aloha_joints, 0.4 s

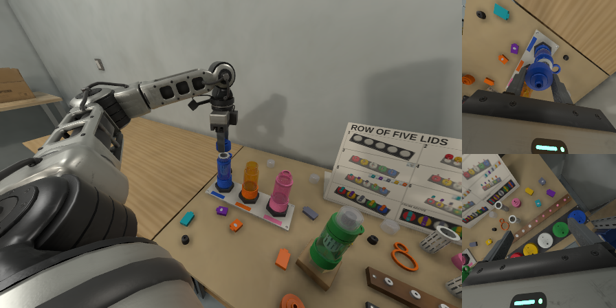R joints 127 73 -103 112 -94 87 47, 461 -359 1108, 49 -9 -87, -17 -99 0, 110. L joints 108 74 -95 100 -83 102 150, 407 395 1021, 0 0 -100, 83 56 -1, 49. Torso joints 386. Base. Head 44 33. Camera 104 62 1279, 60 58 -55, 70 -71 0
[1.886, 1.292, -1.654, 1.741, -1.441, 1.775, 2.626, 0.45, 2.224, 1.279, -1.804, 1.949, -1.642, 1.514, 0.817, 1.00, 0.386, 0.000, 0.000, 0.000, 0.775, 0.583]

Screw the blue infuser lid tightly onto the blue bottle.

[1.869, 1.281, -1.659, 1.689, -1.458, 1.756, 2.640, 0.35, 2.224, 1.279, -1.804, 1.948, -1.642, 1.514, 0.816, 1.00, 0.386, 0.000, 0.000, 0.000, 0.775, 0.583]
